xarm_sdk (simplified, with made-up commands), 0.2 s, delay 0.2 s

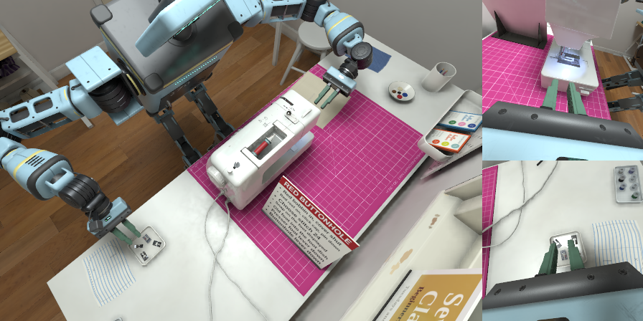R 407 -474 106, 65 2 -76, 4 -100 1, 21. L 486 299 148, 1 -89 -45, -100 -2 0, 19. Base. Camera 728 -285 896, -33 26 -91, 67 74 -3
right.set_servo_cartesian([407.2, -474.0, 106.3, 179.3, -40.5, 3.0])
right.set_gripper_position(160)
left.set_servo_cartesian([485.5, 298.7, 148.3, 180.0, -63.2, -89.1])
left.set_gripper_position(146)
base.move(0.0, 0.0, 0.0)

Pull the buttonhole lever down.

right.set_servo_cartesian([406.9, -474.0, 106.4, 179.3, -40.5, 3.0])
left.set_servo_cartesian([477.5, 340.4, 167.6, 180.0, -62.2, -89.3])
base.move(-0.1, 0.0, 0.0)
